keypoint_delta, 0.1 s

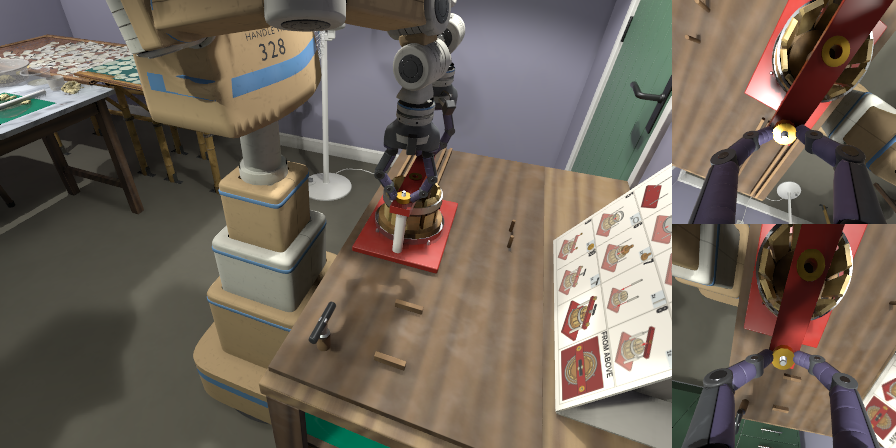R 127 410 626, -1 100 1, 99 1 -16, 20, tips 0 -20 146, 0 17 146. L 204 410 811, 0 100 0, -98 0 -18, 21, tips 0 20 146, 0 -18 146. Base. Camera 1394, 0 61 79, 100 0 0

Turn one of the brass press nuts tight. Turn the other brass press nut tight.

R500499500514501501488501498t500499500i500501501 L500499500504500506496500496t500502500i500499500 B500500500
